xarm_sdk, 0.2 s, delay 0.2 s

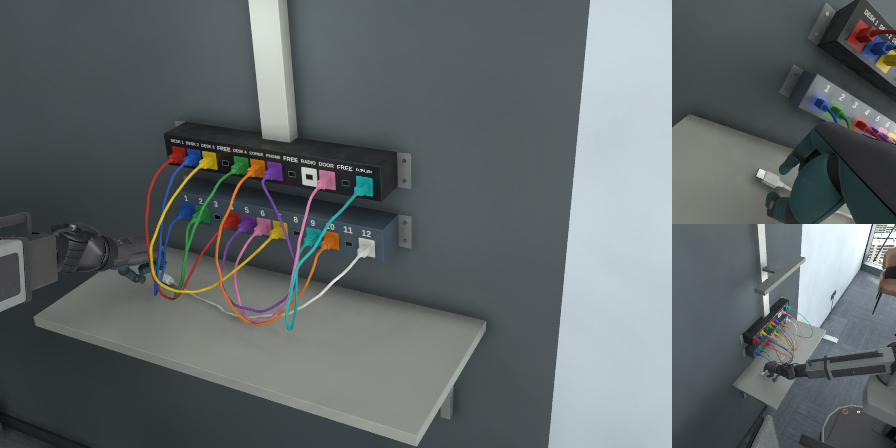R 714 203 47, 39 9 -91, 88 -34 34, 9, tips 15 28 122, 15 68 123, 6 36 87, -9 31 78, -18 32 70. Base. Camera -254 -810 820, 76 45 -46, 49 -87 -5
arm.set_servo_cartesian([713.6, 203.0, 47.3, 159.4, -12.3, 73.4])
arm.set_gripper_position(84)
arm.move_thumb(15.1, 27.7, 121.8)
arm.move_index(15.0, 67.7, 122.9)
arm.move_middle(5.9, 36.1, 87.2)
arm.move_ring(-8.5, 31.0, 78.4)
arm.move_little(-18.1, 32.3, 70.3)
base.move(0.0, 0.0, 0.0)

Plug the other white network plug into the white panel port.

arm.set_servo_cartesian([728.4, 197.8, 44.0, 164.3, -22.1, 75.0])
arm.set_gripper_position(85)
arm.move_thumb(15.2, 27.5, 121.9)
arm.move_index(15.0, 68.1, 122.8)
arm.move_middle(5.9, 36.0, 87.2)
arm.move_ring(-8.6, 30.9, 78.1)
arm.move_little(-17.4, 32.9, 71.1)
